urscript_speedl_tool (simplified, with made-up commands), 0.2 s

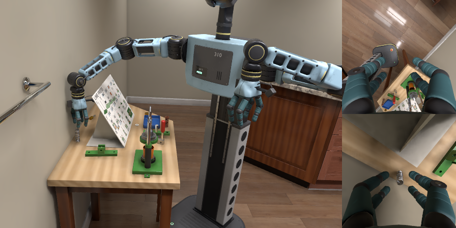R -422 590 1226, 1 100 0, 57 0 -82, 39, tips 18 -28 131, 19 28 131, -19 28 131, -19 -28 131. L 262 340 810, 1 100 0, -80 1 -59, 54, tips 18 35 131, 19 -35 131, -19 -36 131, -19 35 131. Base. Camera 1455, 2 39 92, 100 -6 0

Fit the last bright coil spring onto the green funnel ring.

right: speedl(in_tool([-0.010, 0.014, 0.079, 0.03, -0.05, 0.04]), a=5)
right: rq_move(165)
right: set_thumb([0.000, 0.000, 0.000])
right: set_index([0.000, 0.000, 0.000])
right: set_middle([0.000, 0.000, 0.000])
right: set_ring([0.000, 0.000, 0.000])
left: speedl(in_tool([0.000, 0.000, 0.000, 0.00, 0.00, 0.00]), a=5)
left: rq_move(132)
left: set_thumb([0.000, 0.000, 0.000])
left: set_index([0.000, 0.000, 0.000])
left: set_middle([0.000, 0.000, 0.000])
left: set_ring([0.000, 0.000, 0.000])
set_base([0.000, 0.000, 0.00])
